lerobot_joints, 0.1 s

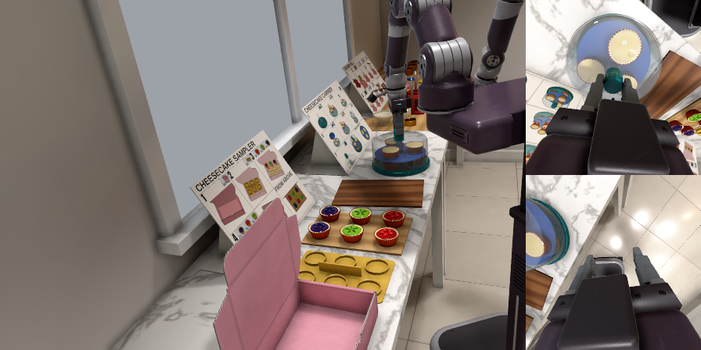R joints -8 2 75 84 -51 0 51, 425 -139 156, 33 5 -94, 13 -99 0, 69. L joints -10 41 31 80 0 29 -98, 481 117 143, 0 0 -100, -95 30 0, 35. Torso joints 826. Base. Camera -912 774 686, 91 -9 -39, -17 -97 -17
{"right_j1.pos": -7.9, "right_j2.pos": 1.7, "right_j3.pos": 75.0, "right_j4.pos": 83.5, "right_j5.pos": -51.0, "right_j6.pos": 0.0, "right_j7.pos": 51.4, "right_grip.pos": 73, "left_j1.pos": -9.7, "left_j2.pos": 40.6, "left_j3.pos": 30.9, "left_j4.pos": 79.7, "left_j5.pos": 0.1, "left_j6.pos": 29.0, "left_j7.pos": -98.0, "left_grip.pos": 37, "t1.pos": 825.8, "forward.pos": 0.0, "left.pos": 0.0, "turn_left.pos": 0.0}

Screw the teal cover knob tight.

{"right_j1.pos": -7.8, "right_j2.pos": 1.8, "right_j3.pos": 75.0, "right_j4.pos": 83.5, "right_j5.pos": -51.0, "right_j6.pos": 0.0, "right_j7.pos": 51.4, "right_grip.pos": 73, "left_j1.pos": -9.6, "left_j2.pos": 40.9, "left_j3.pos": 30.8, "left_j4.pos": 79.3, "left_j5.pos": 0.7, "left_j6.pos": 29.5, "left_j7.pos": -116.1, "left_grip.pos": 21, "t1.pos": 825.7, "forward.pos": 0.0, "left.pos": -0.1, "turn_left.pos": 0.0}
